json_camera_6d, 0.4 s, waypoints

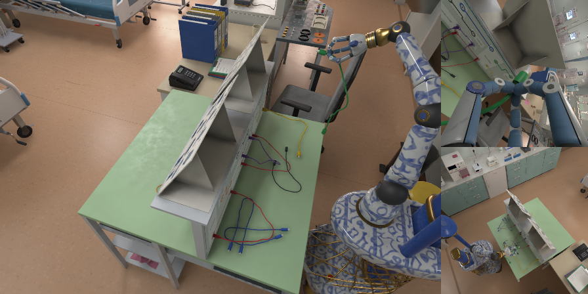R 452 -393 1156, -80 12 59, 6 -96 27, 0, tips 0 -8 134, 4 3 132, -7 7 134. Base. Camera 1185, 0 -66 -75
{"arm": {"position": [0.452, -0.393, 1.156], "rotation": [-0.601, -0.247, -0.760, 0.056, -0.962, 0.269], "gripper": 0.000, "thumb": [0.000, -0.008, 0.134], "index": [0.004, 0.003, 0.132], "middle": [-0.007, 0.007, 0.134]}, "base": [0.000, 0.000, 0.000]}

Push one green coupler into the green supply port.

{"arm": {"position": [0.453, -0.393, 1.156], "rotation": [-0.602, -0.247, -0.760, 0.056, -0.962, 0.269], "gripper": 0.000, "thumb": [0.000, -0.002, 0.130], "index": [0.001, 0.000, 0.129], "middle": [-0.002, 0.001, 0.129]}, "base": [0.000, 0.000, 0.001]}
